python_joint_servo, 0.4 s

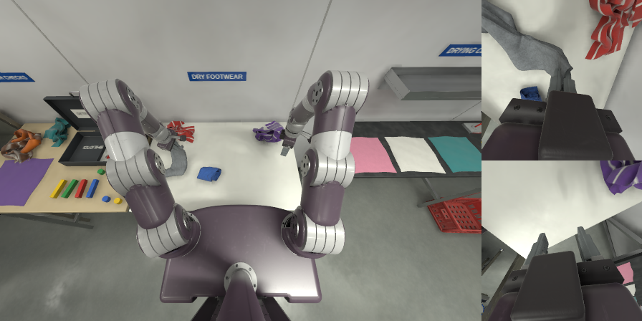R joints 5 50 -12 113 0 28 -75, 471 -226 1013, 1 0 -100, 94 -35 1, 60. L joints 23 48 1 107 31 13 22, 494 342 993, 26 -2 -97, 93 -27 26, 8. Torso joints 831. Base. Head 0 60. Camera 11 1 1690, 50 0 -87, 0 -100 0
right.servo_j([0.093, 0.881, -0.213, 1.975, 0.001, 0.487, -1.311])
right.gripper.move(0.060)
left.servo_j([0.396, 0.835, 0.010, 1.862, 0.547, 0.227, 0.378])
left.gripper.move(0.008)
torso.move(0.831)
base.move(0.000, 0.000, 0.000)
head.move(0.000, 1.048)

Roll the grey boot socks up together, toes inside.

right.servo_j([0.093, 0.881, -0.213, 1.975, 0.000, 0.486, -1.310])
left.servo_j([0.500, 0.602, 0.054, 2.008, 0.656, 0.249, 0.091])
